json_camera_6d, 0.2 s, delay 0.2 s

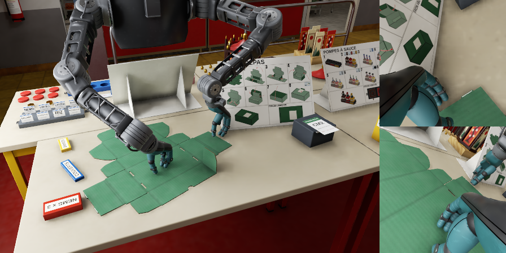R -108 145 1043, 2 87 49, 56 -42 72, 30, tips 15 24 124, 24 69 125, 6 70 125, -10 40 66. L 118 28 1214, -22 92 32, -73 6 -68, 30, tips 15 -24 124, 23 -70 125, 6 -69 126, -10 -40 66. Base. Camera 1474, -3 -86 -51
{"right": {"position": [-0.108, 0.145, 1.043], "rotation": [-0.829, -0.265, 0.493, 0.560, -0.417, 0.716], "gripper": 0.030, "thumb": [0.015, 0.024, 0.124], "index": [0.024, 0.069, 0.125], "middle": [0.006, 0.070, 0.125], "ring": [-0.010, 0.040, 0.066]}, "left": {"position": [0.118, 0.028, 1.214], "rotation": [0.646, 0.379, -0.663, -0.732, 0.061, -0.679], "gripper": 0.030, "thumb": [0.015, -0.024, 0.124], "index": [0.023, -0.070, 0.125], "middle": [0.006, -0.069, 0.126], "ring": [-0.010, -0.040, 0.066]}, "base": [0.000, 0.000, 0.000]}

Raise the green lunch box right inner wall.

{"right": {"position": [-0.111, 0.158, 1.054], "rotation": [-0.827, -0.270, 0.493, 0.562, -0.392, 0.729], "gripper": 0.035, "thumb": [0.015, 0.024, 0.124], "index": [0.024, 0.075, 0.127], "middle": [0.006, 0.073, 0.127], "ring": [-0.010, 0.040, 0.066]}, "left": {"position": [0.101, 0.038, 1.205], "rotation": [0.646, 0.379, -0.662, -0.732, 0.062, -0.679], "gripper": 0.030, "thumb": [0.015, -0.024, 0.124], "index": [0.024, -0.069, 0.125], "middle": [0.006, -0.070, 0.126], "ring": [-0.010, -0.040, 0.066]}, "base": [0.000, 0.000, 0.000]}
